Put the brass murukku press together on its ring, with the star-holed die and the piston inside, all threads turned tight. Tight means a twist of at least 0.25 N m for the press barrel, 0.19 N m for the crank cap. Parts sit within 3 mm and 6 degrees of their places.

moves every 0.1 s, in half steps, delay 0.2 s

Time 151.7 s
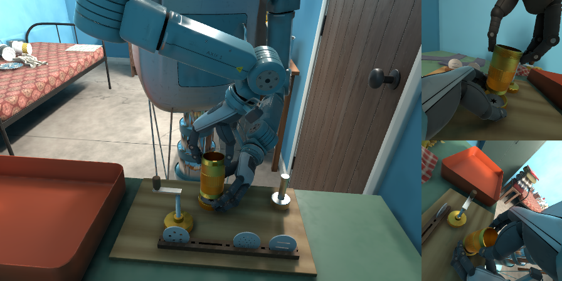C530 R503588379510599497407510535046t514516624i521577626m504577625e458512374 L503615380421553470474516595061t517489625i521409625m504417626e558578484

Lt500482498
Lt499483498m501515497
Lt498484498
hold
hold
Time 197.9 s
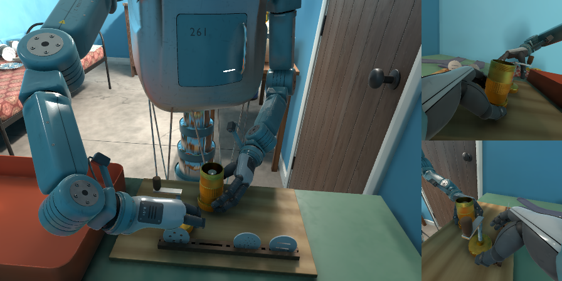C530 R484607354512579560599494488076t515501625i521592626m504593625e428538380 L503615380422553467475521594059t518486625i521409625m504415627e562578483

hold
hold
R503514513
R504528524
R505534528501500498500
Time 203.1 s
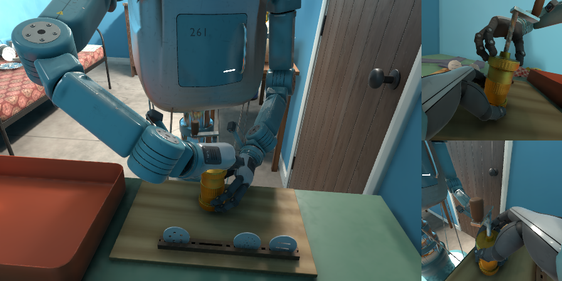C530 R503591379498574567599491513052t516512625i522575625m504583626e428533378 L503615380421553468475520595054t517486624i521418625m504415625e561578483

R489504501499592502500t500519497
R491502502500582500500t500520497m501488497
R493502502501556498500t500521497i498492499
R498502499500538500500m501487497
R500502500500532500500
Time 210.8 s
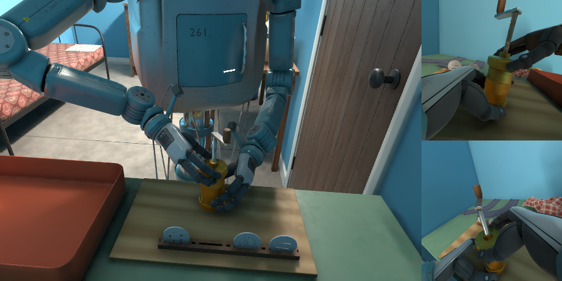C530 R503593379579561500503497400057t515510624i521582626m504582626e398539394 L503615380421553468475520595054t517486624i521418625m503415625e561578483

R511500511498604499500i499486498e644630602 Lt499467492m501513499
R514500510498602499500t502523497e650616641
R511502507499590502500e641578630
R511500505499572502500e622542606
R508502502500544500500e579518569
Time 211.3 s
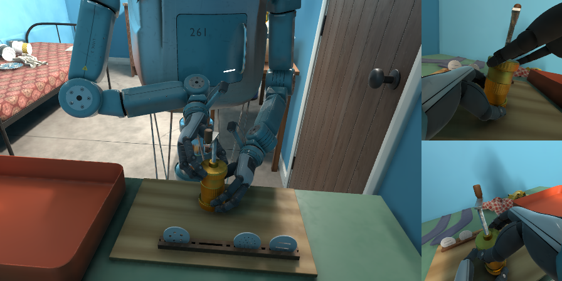C530 R503593379551561439424497435057t514510624i521581625m503582626e427571416 L503615380421553468475520595054t517486624i521418625m503415626e561578483

R504502501500518500500e534506534
Rt503521498
hold
hold
R502500501500496500500t501513499i500492499m501496499
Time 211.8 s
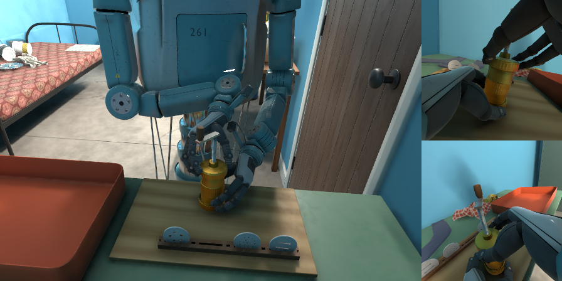C530 R503593380526561425407497465057t515510624i521581625m503582626e444577431 L503615380421553468475520595054t517486624i521418625m504415626e561578483

R501500498500492500500t500502500i500499500m500499500e488502507
R499500498500476500500t500499500i500501500m500501500
R495500496500456500500t500498500i500501500m500501500
R491502494500430500500t500498500i500502500m500502500
R490502491500408500500t500498500i500502500m500503500e343454436
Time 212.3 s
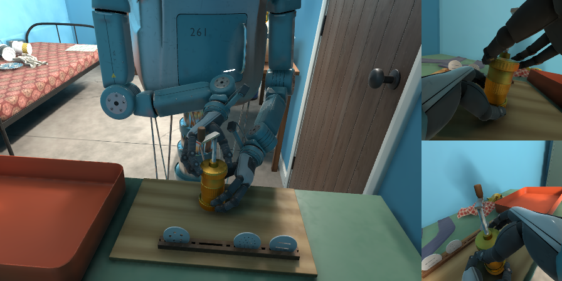C530 R503593380535561429411497454060t515508624i521583625m503583626e441577432 L504615380421553468474520595054t517486624i521418625m504415626e561578483

R490502491500398500500t500496500i500504500m500504500e333422415
R492500490500396500500t500498500
R495500488502396501500
R497500489502400501500t500501500
R497500489502414501500
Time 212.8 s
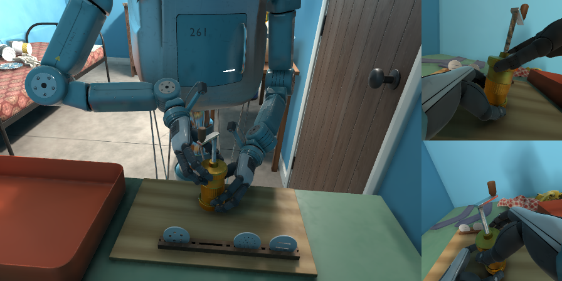C530 R503594379575562477474496404068t515505624i521587625m503588626e404563416 L503615380422553468474520595054t517486624i521418625m504415626e561578483

R499498489500430500500m501500500e478416438
R501496488501438498500e502422430
R504498486500436500500e523422423
R504500485500426500500e543432425
R506500485500416500500e559458435
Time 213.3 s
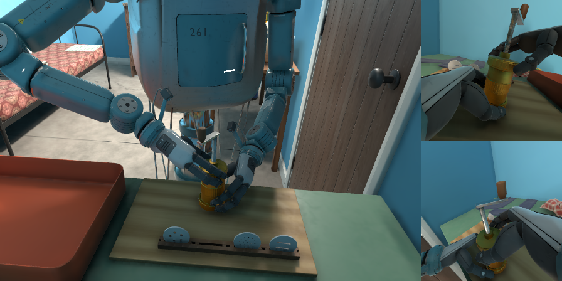C530 R503593379573561531541497409067t515505624i521588625m504588626e392539399 L503615380421553468474520595054t517486624i521418625m504415626e561578483

R507500489501408502500e579490445
R508502492501404504500e602514451
R512500495499402502500e627530460
R513500497499404502500e651538471
R512500501501416502500e654526482
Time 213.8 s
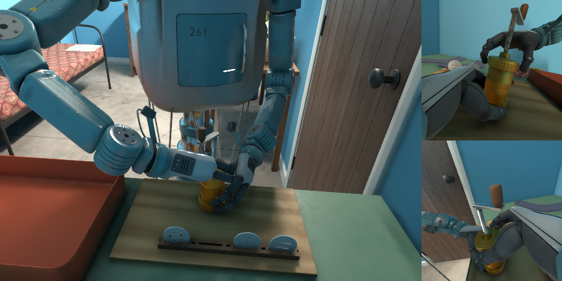C530 R503594378530562572593497464067t515505624i521588625m504588626e409531383 L503615380422553468474520595054t517486624i521418625m504415626e561578483

R510500503502432501500e639510490
R505498504500458500500e590500498
hold
hold
hold
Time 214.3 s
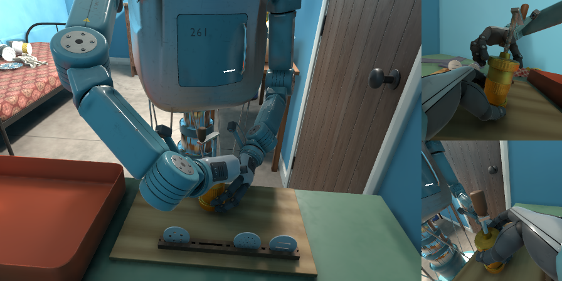C530 R503593378485562577598498521067t515505624i521588625m504588626e442536378 L504615380421553468475520595054t517486624i521418625m504415626e561578483

hold
Rt500505500i500495500m500495500
R500500500500502500500
R500500500500506500500t500505500i500495500m500495500
R498500499500514500500t500504500i500501500m500500499
R496502499500530500500t500507500i500496500m500498499
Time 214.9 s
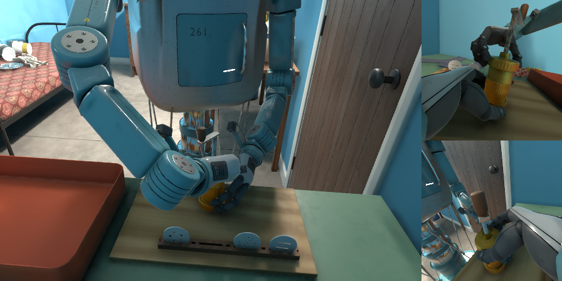C530 R503593378486562577598498520061t515509624i521584625m504585626e442536378 L503615380421553468475520595054t517486624i521418625m504415626e561578483

R492502500500548500500t501521498i499486499m500493499
R489502503500570500500t502534493i499477496m500488498
R486502505500590500500t503536492i499476496m500488498
R486502506501596498500i499476496m500487498e353488551
R489502509501594498500t502533493i499478496m500488498
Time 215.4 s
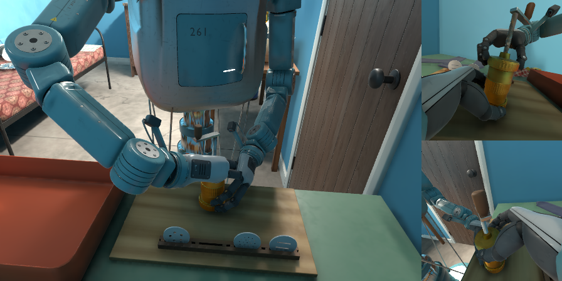C530 R503594378517562576598498479056t515511624i521582625m504583625e422537381 L503615380421553468475520595054t517486624i521418625m504415626e561578483

R493502511502590501500t502528495i499482498m500490499
R495500511502584499500t501524496i499485498m500492499
R497498512501580496500t501520497i499487498m500493499e487470494
R499500512501580498500t502517498i499489499m501494499e498510506
R499500512499586502500t503516498i500490499m501495499e507562529
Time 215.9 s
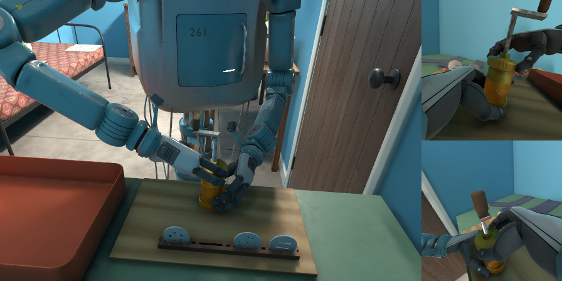C530 R503593379568561541553498415056t514511625i521582625m504582625e396530390 L504615380421553468475520595054t517486624i521418625m504415626e561578483

R502500515499592502500e526606549
R504500516499598502500t503518498i500489499m501494499e555644571
R508500515500606500500t503520498i500488499e595664594
R511500513500612500500t503522497i500486498m500493499e636656610
R513500512500614500500t503523497e664634634
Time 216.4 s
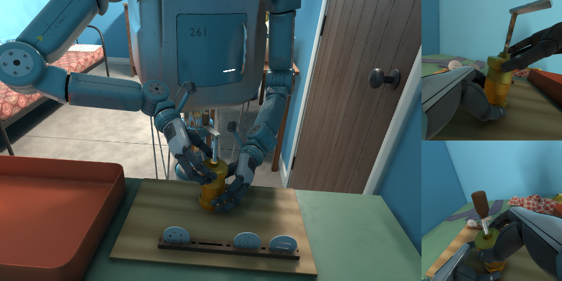C530 R503594379576562480476498403057t514510624i521582625m504583625e401547398 L504615380422553468475520595054t517486624i521418625m504415626e561578483

R514500510500604500500e667598641
R512502509500586500500t504522497i499487499e645556622
R511502507500558500500e606524583
R507500504500528500500e555506540
hold
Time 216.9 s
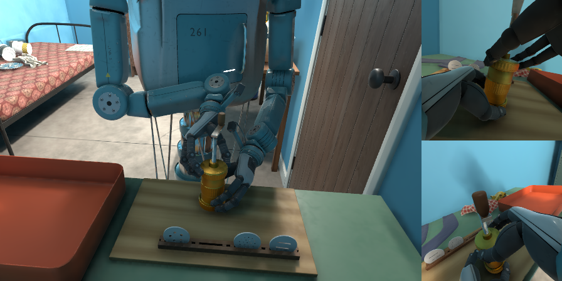C530 R503594380534562429410498456057t514511624i521582625m503583625e437576428 L504615380421553468475520595054t517486624i521418625m504415626e561578483

hold
R502500499500500500500
Rt503516498i499489499m501494499
R502500501500498500500t501506500i500496500m500498500
R500500500500492500500t500499500i500501500m500501500e489504511
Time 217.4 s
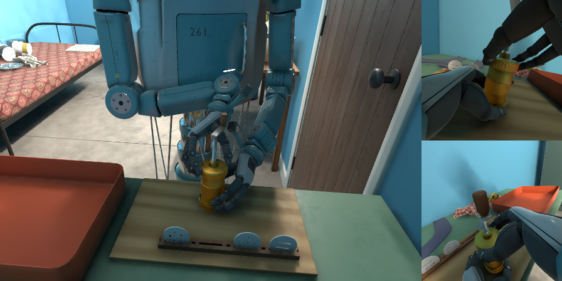C530 R503594380528562427407498463057t515511624i521583625m504583625e444577433 L504615380421553468475520595054t517486624i521418625m504415626e561578483

R499500498500476500500t500499500i500501500m500501500e462504517
R495500496500458500500t500498500i500501500m500502500
R492500492498434499500t500498500i500502500m500502500e380482455
R491502489499412498500t500496500i500504500m500504500e343456422
R491502489500400500500t500496500m500503500e332426410
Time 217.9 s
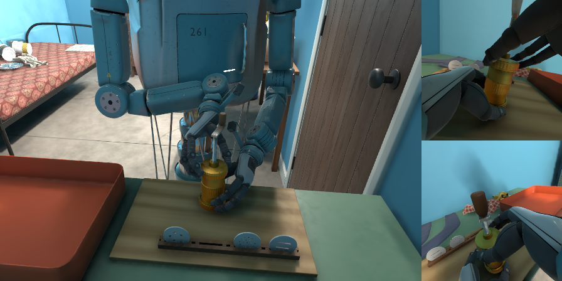C530 R503594380543562435418498443061t515509624i521585625m503586625e436577435 L504615380422553468474520595054t517486624i521418625m504415626e561578483

R492500490500396500500i500501500m500501500e347400408
R495500488500396500500t500499500
R495500486502400499500
R497498489502414499500m501500500
R499498489501432498500e480412430
